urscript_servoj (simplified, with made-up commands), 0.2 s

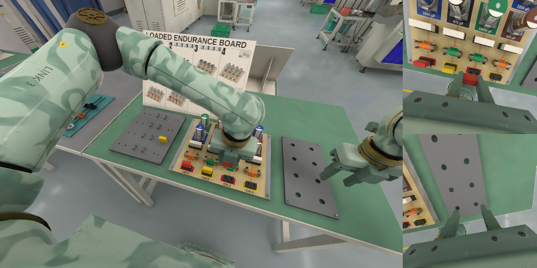R joints 80 62 -76 119 120 -114 94, 418 -284 103, 0 0 -100, 0 -100 0, 49. L joints 110 12 -111 109 119 -82 117, 386 12 89, 0 1 -100, 1 -100 -1, 30. Torso joints 324. Base. Head 17 50. Camera 145 22 496, 62 19 -76, 29 -96 0
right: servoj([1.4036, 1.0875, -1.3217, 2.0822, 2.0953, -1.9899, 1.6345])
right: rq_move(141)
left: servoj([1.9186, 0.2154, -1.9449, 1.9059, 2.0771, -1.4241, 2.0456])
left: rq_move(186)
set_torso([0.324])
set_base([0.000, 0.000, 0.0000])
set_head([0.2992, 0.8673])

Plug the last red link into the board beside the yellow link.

right: servoj([1.4042, 1.0865, -1.3219, 2.0827, 2.0956, -1.9902, 1.6361])
left: servoj([1.8744, 0.1625, -1.9637, 1.8962, 2.0145, -1.3870, 2.0897])
left: rq_move(255)
